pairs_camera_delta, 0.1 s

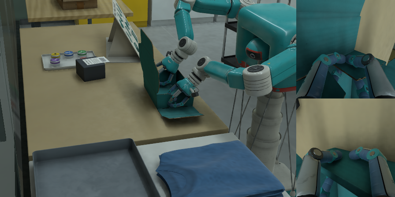R 42 -91 1947, -64 68 35, 63 73 -27, 30, tips 0 -18 119, 18 0 119, 0 26 121, -20 0 120. L 93 20 1745, -69 70 18, -32 -7 -95, 3, tips 0 8 121, 9 0 121, 0 -8 120, -8 0 121. Base. Camera 1629, 2 -89 -45

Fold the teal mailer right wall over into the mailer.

R: position x=-1 y=+2 z=+1 rotation rx=+0.3 ry=+0.1 rz=+0.5 grip=-16 thumb thumb_x=+0 thumb_y=+6 thumb_z=-3 index index_x=-13 index_y=+0 index_z=-6 middle middle_x=+0 middle_y=-15 middle_z=-6 ring ring_x=+10 ring_y=+0 ring_z=-5 | L: position x=-1 y=+1 z=+0 rotation rx=-0.1 ry=-0.2 rz=+0.1 grip=-3 thumb thumb_x=+0 thumb_y=-7 thumb_z=-4 index index_x=-14 index_y=+0 index_z=-9 middle middle_x=+0 middle_y=+14 middle_z=-8 ring ring_x=+14 ring_y=+0 ring_z=-9 | base forward=+0 left=+0 turn_left=+0.0
